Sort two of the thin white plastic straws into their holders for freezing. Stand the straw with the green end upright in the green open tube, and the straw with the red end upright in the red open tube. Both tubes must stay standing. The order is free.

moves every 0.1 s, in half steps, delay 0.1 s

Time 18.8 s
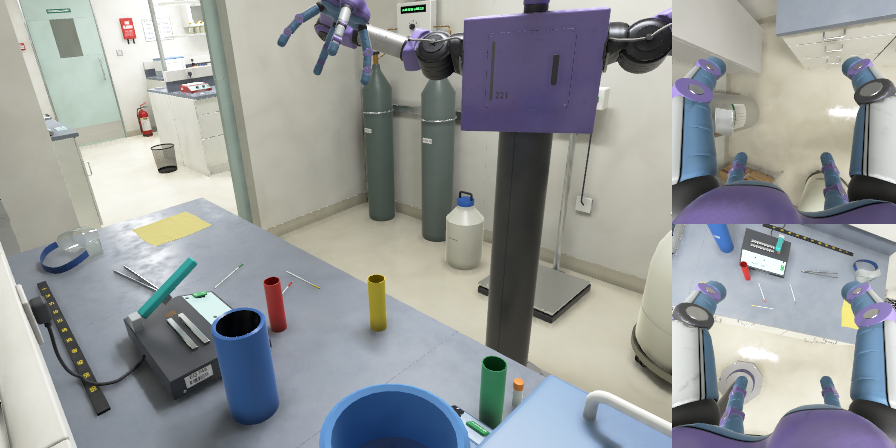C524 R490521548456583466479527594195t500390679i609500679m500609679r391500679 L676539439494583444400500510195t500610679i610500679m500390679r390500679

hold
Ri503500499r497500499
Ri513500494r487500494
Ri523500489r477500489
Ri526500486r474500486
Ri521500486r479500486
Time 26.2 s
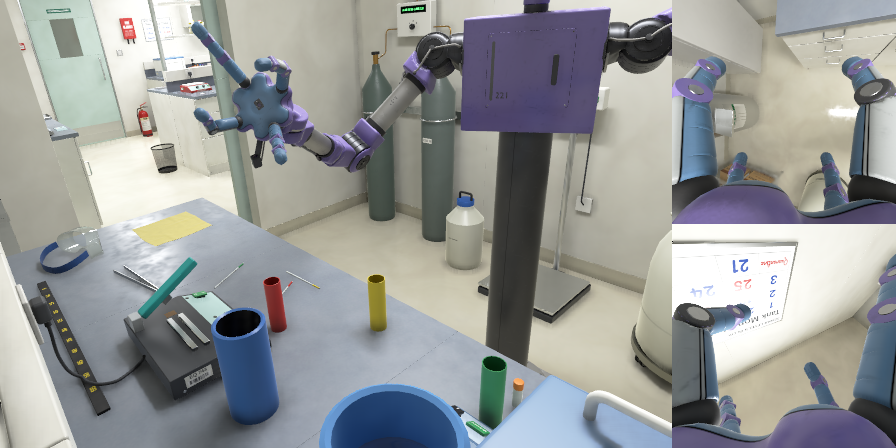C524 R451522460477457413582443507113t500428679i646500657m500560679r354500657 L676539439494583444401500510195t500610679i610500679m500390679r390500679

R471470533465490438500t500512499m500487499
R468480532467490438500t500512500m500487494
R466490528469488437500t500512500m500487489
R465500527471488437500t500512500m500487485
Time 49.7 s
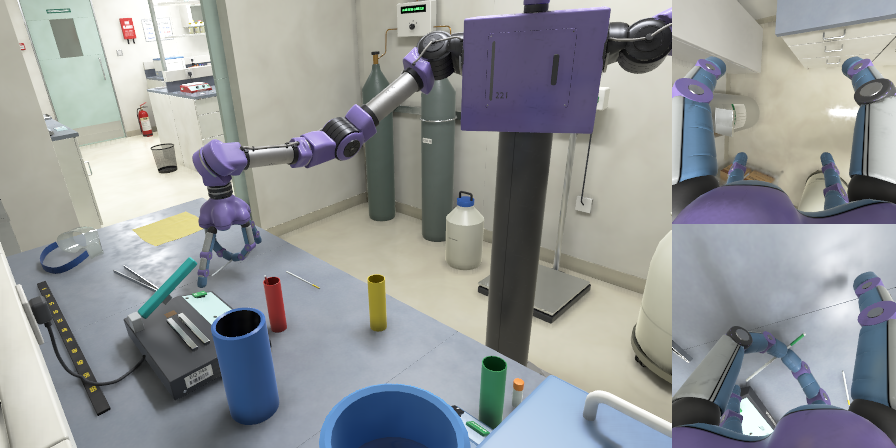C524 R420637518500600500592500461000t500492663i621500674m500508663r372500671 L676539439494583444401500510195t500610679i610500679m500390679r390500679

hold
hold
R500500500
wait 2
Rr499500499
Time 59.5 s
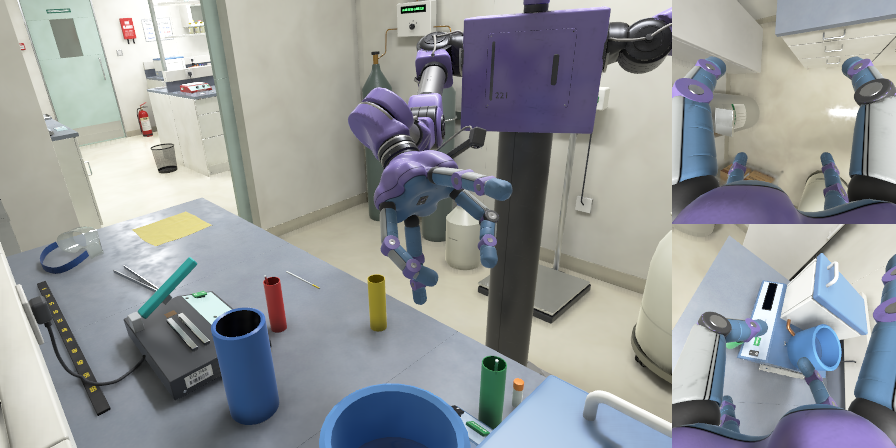C524 R533577385530559425407500464070t500455678i646500658m500545678r354500657 L676539439494583444401500510195t500610679i610500679m500390679r390500679

hold
hold
hold
hold
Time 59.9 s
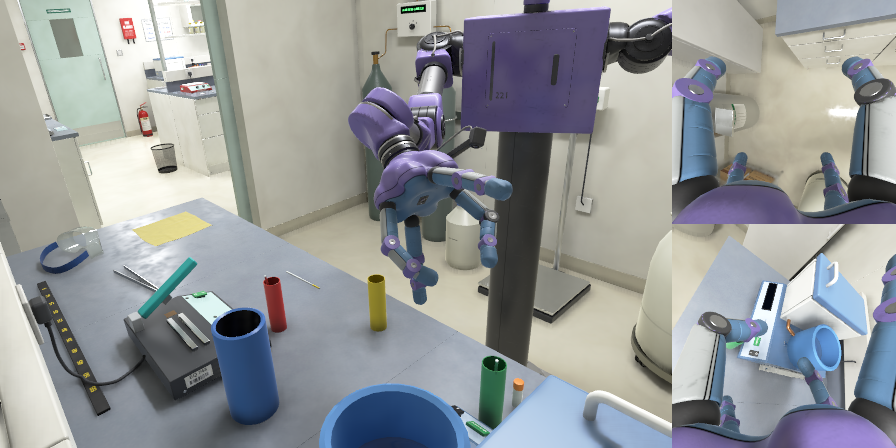C524 R533577385530559425407500464070t500455678i646500658m500545678r354500657 L676539439494583444401500510195t500610679i610500679m500390679r390500679

hold
hold
hold
hold
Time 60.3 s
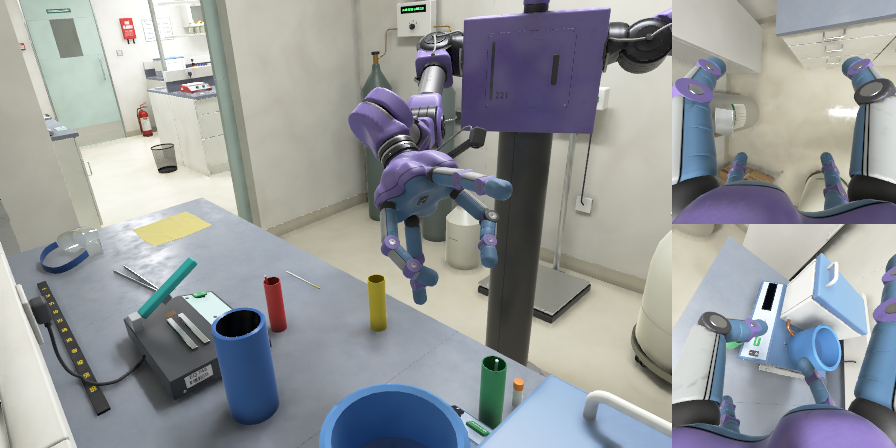C524 R533577385530559425407500464070t500455678i646500658m500545678r354500657 L676539439494583444401500510195t500610679i610500679m500390679r390500679

done
